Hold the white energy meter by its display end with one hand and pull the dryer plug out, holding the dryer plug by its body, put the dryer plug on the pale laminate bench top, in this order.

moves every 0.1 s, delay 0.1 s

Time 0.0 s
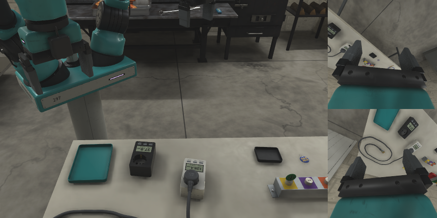C536 R452570363500600501577500564094 L528571461500600499576500565094

hold
R502502500500498500500 L499503496499497502500
R506506499500494500500 L499508489499493505500
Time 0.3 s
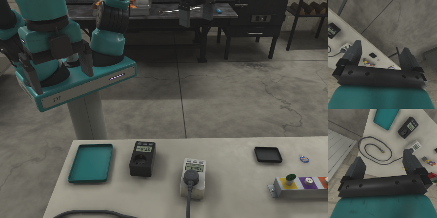C536 R452570363500600501577500564094 L528571461500600499576501565094

R511509498500490500500 L498513482498489507500
R514511498500488500500 L497516478498485509500
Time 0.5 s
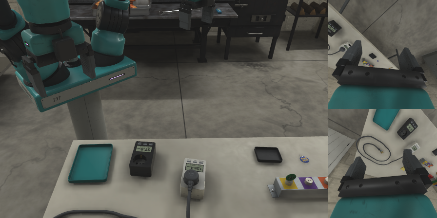C536 R453571363500600501573500569094 L528573458495600498571505570094

R516511498500486500500 L497516477497484510500
R517513498500486500500 L498516475497484510500
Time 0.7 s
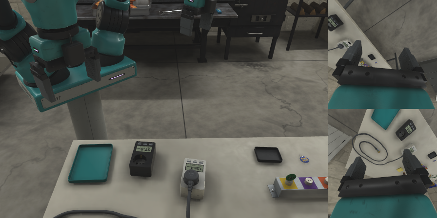C536 R457574363500600501566499575094 L527576453488599495562511578094

R517512499500486500500 L498515475497484510500
R517512498500486500500 L498516475497484511500
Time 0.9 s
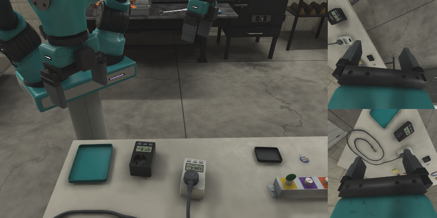C536 R460577362500600501557499582094 L527580447482598491551517585094

R516511498500486500500 L498515476497485510500
R517511498500486500500 L498515475497485510500
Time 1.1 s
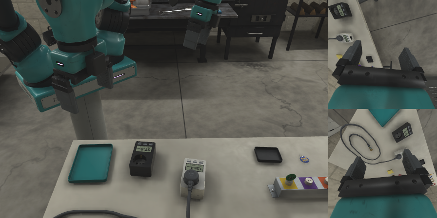C536 R464579362500600501548499588094 L526583442475596486538523590094

R517510498500486500500 L498515475497484510500
R517511498500486500500 L498516475497484510500
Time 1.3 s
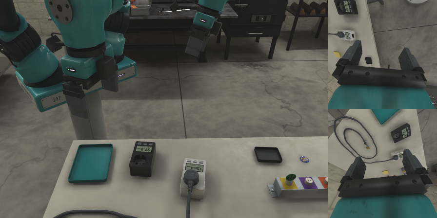C536 R467581361500600501540499592094 L526586438471594482529526592094

R517511498499486500500 L498515475497484510500
R517511498499486500500 L499514475497484510500
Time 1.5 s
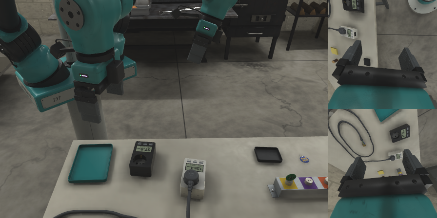C536 R472584361499600501527499596094 L526590431465590475512531594094

R517510498500486500500 L499515475497484510500
R517510498500486500500 L499515475497484510500
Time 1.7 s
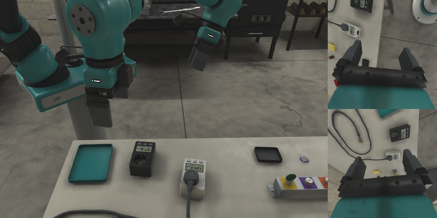C536 R475586360499600500517500599094 L525593425462587469498533594094

R518511498500486500500 L499515474496484510500
R518511498500486499500 L498514474496484510500
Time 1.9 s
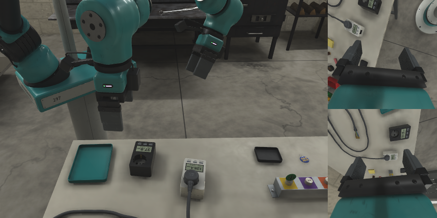C536 R479588360499600500506500600094 L525597419460583462483534592094

R517510498500486500500 L499514475497485510500
R517510498500486500500 L499515476497485510500
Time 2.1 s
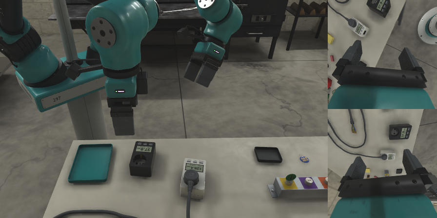C536 R483591359500600500495500600094 L525600414458579455470535589094

R517511498500486500500 L500516475497484510500
R517511498500486500500 L500515475497484511500
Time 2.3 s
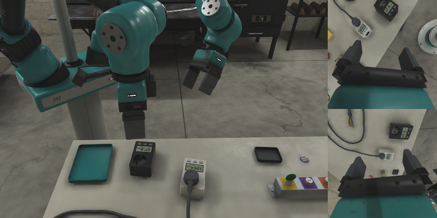C536 R487593359500600501484499599094 L525603408458575448457534584094

R517511498500486500500 L500515476497484510500
R517511497500486500500 L499516475497484510500
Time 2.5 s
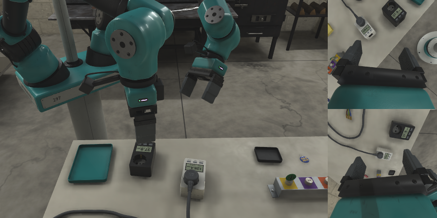C536 R491595359499600501473499596094 L525607403459570442444531577094

R516511497500486500500 L499516476497484510500
R517512498500486500500 L500516476497484510500
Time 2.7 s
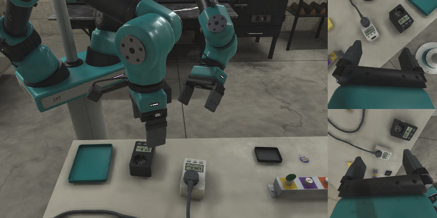C536 R494598358499600501463499593094 L524610397461566436433528569094

R517511499500486500500 L500516476497484510500
R516512498500486500500 L500517476497484510500
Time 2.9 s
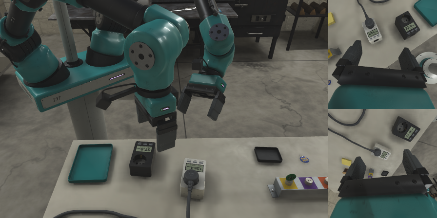C536 R498601358499600501453499588094 L524614392464562430423523560094

R516512498499486499500 L500517477497484510500
R516513498499486499500 L500518479497484510500
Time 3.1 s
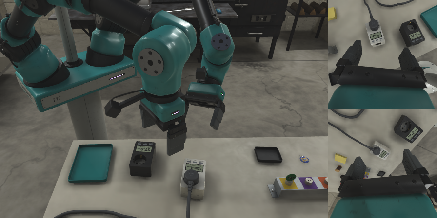C536 R501602357499600501446499584094 L524617388468558426417520552094

R516513498500486500500 L499519479496484510500
R515513498500486500500 L499519479496484510500
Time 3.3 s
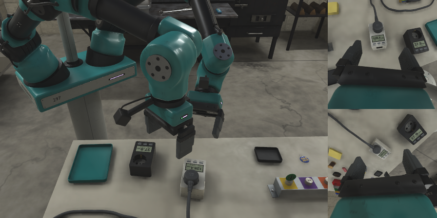C536 R505606357500600500435500576094 L524622382474553420408512538094

R513512499500488500500 L500518482497486509500
R511510499500490500500 L500516485498488508500
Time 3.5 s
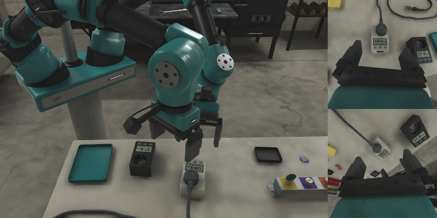C536 R508608356500600500429500570094 L524625378479550416404507529094

R507507499500494500500 L500511490498492505500
L499504497499497502500
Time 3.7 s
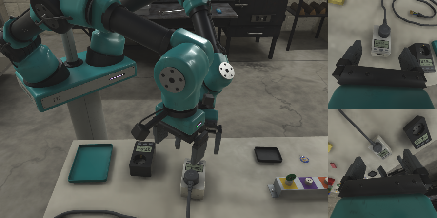C536 R510611356500600500424500565094 L524629375484548414402501519094

L500500500
R500500500
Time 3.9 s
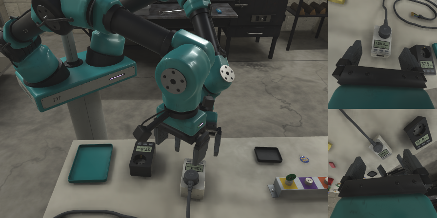C536 R511611356500600500423500563094 L524630374485547413401500517094

R501500500500500500460
R501503500500498500500 L499504497
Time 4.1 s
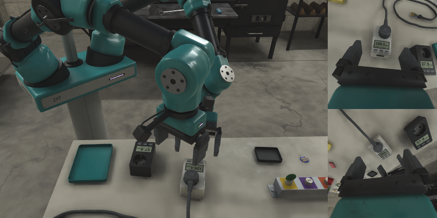C536 R511611356500600500423500563093 L524630374485547413401500517094

R502506500500495500500 L499511491500499500500
R504510499500493500500 L499516487
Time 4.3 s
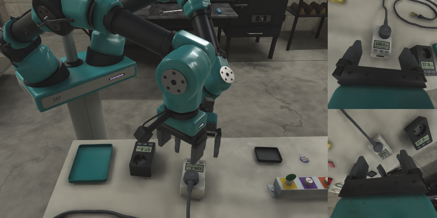C536 R511612356500600500422500562080 L524630373485547413401500517094

R506512499500491500500 L499518485500499500488
R507514499500489500500 L498517486
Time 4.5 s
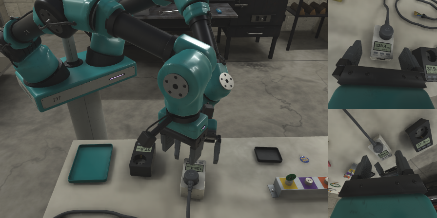C536 R512614356500600500418500557057 L524635370486547413401500516094

R507514499500489500500 L498514489
R507514499500489500500 L499510492
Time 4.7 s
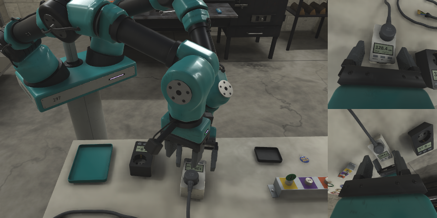C536 R514617356500600500413500549054 L523639367486547413401500515082

R507515499500489500500 L499507494500499500460
R507514499500490500500 L500503497500499500460
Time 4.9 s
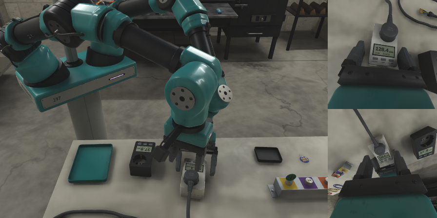C536 R515621355500600500409500542054 L523641365486547413401500515078

R506515500500490500500 L500502499500500500460
R505515499500489500500 L500501500500500500460
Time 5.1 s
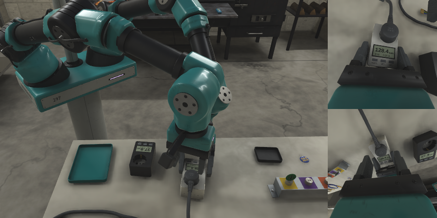C536 R517624355500600500406500534054 L523641365487547413401500515060

R504515499500489500500 L500500500500500500490
R503513500499491500500 L500500500500500500490
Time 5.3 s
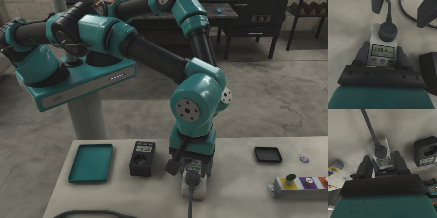C536 R518627355500600500403499526054 L523641365487547413401500515060

R501509500499494500500 L500500500500500500490
R500505499500496500500
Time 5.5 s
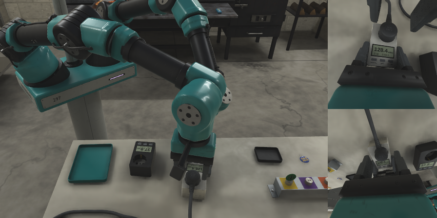C536 R518630355499600500402500520054 L523641365487547413401500515060

hold
hold
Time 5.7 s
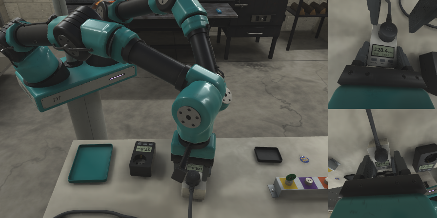C536 R518631355499600500402500518054 L523641365487547413401500515060

hold
hold
R502508500
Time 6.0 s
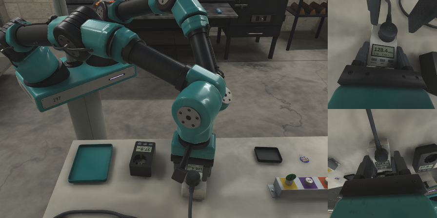C536 R518631355500600500402500518054 L523641365487547413401500515060

R502516499500499500500
R502518499
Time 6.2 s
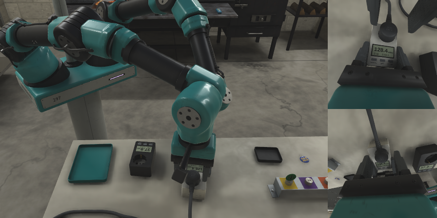C536 R519632355500600500402500518054 L523641365487547413401500515060

R502515499500499500500
R501510499
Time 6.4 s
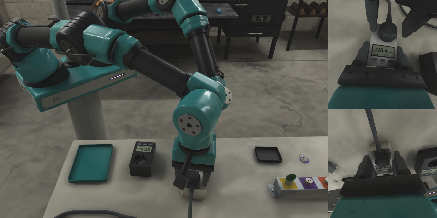C536 R519636355499600500401500517054 L523641365487547413401500515060

R500506499
hold
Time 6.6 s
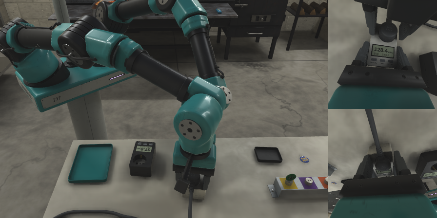C536 R519638354499600500401499516054 L523641365487547413401500515060

hold
hold
R500501501500500500460
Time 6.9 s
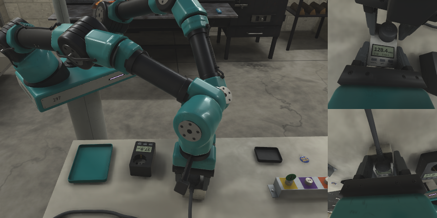C536 R519639354500600500401500516054 L523641365487547413401500515060

R500501501500500500460
R500501501500500500460
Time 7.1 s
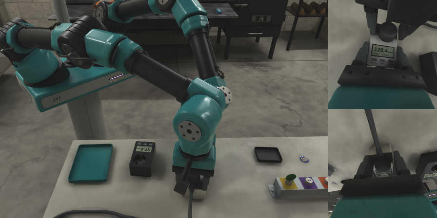C536 R519639354500600500401500516048 L523641365487547413401500515060

R501501500500500500460
R500501500500500500463
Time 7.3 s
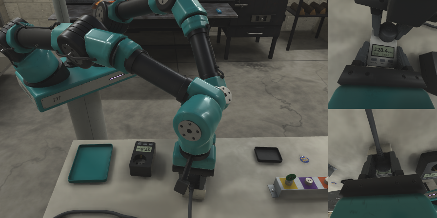C536 R519639354500600500401500516037 L523641365487547413401500515060

hold
R500500500 L500501500
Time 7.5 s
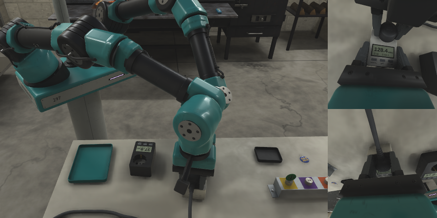C536 R519639354500600500401500516036 L523641365487547413401500515060

R500498500501500500500 L500503500
R500496500502500500500 L500504500
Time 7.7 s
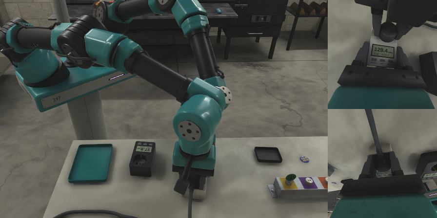C536 R519639354500600500401500516036 L523641365487547413401500515060

R500494500502500500500 L500506500
R500493501503500500500
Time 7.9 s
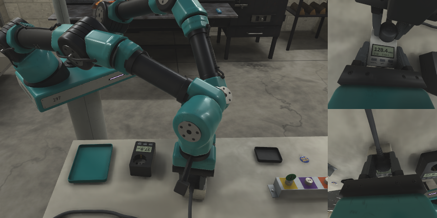C536 R519638354500600501401500516036 L523641365487547413401500515060

R500492501503500499500
R500491501504500499500
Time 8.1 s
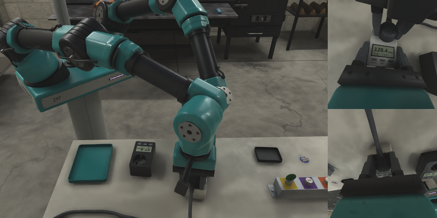C536 R519638354500600502401500516036 L523641365487547412401500515060

R500490501505500499500
R499489502505500499500
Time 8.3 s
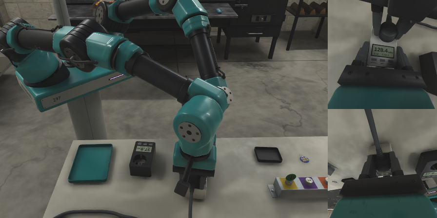C536 R519638354500600504401500516036 L523641365487546412401500515060

R499489502505500499500
R499488502
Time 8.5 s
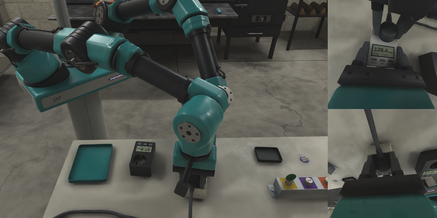C536 R519637354501600505401500516036 L523640365487545412401500515060

R499486502
R499483503
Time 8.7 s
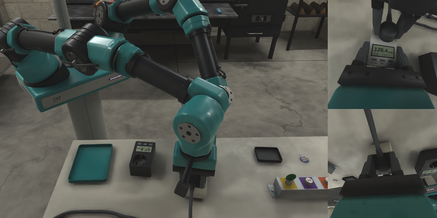C536 R519636354501600506401500516036 L523640364487545412401500515060

R499481504
R499479504
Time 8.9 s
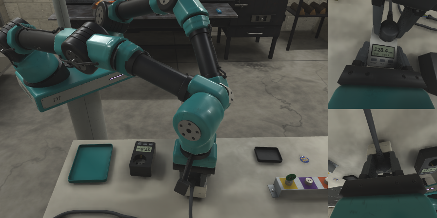C536 R519635355501600506401500516036 L523640364487544411401500515059

R499477504 L499512501
R499475504 L499512501
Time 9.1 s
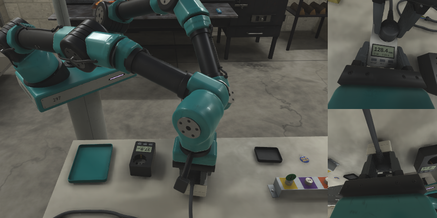C536 R520634355501600507401500517036 L524639364486542410401500515060

R499482502 L498502499
R500494501
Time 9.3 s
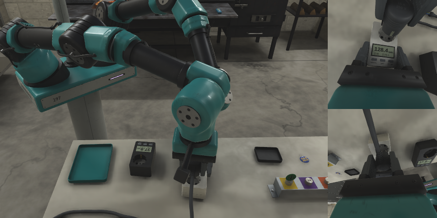C536 R519626356502600508401500516036 L523641365487547413401500515059

hold
L500500500
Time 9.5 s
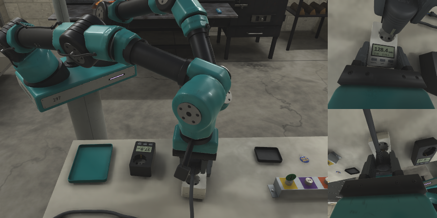C536 R520625356501600508401500516036 L523641365487547413401500515060

R500501500
hold
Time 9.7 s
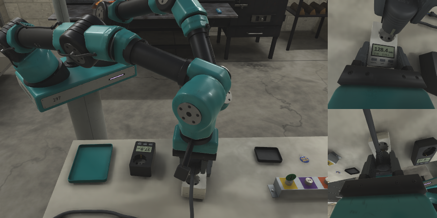C536 R519625356501600509401500516036 L523641365487547413401500515060

hold
R492499498501497500500 L500500500499500500522
R483499495502494500500
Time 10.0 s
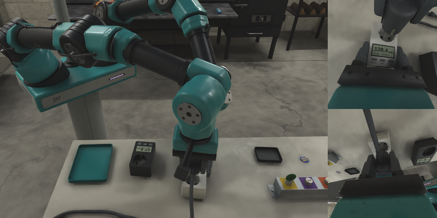C536 R519626356501600509401500516036 L523641365487547413401500515060

R476499493503493500500
R473501493503492500500 L500499500
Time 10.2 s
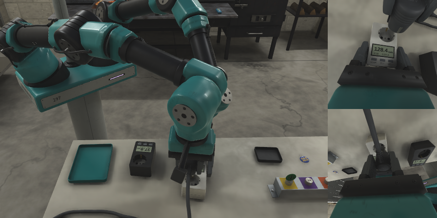C536 R516625355501599510401500512036 L523641365487547413401500515069

R470504492503491500500 L501493504
R472510492504491500500 L502486509
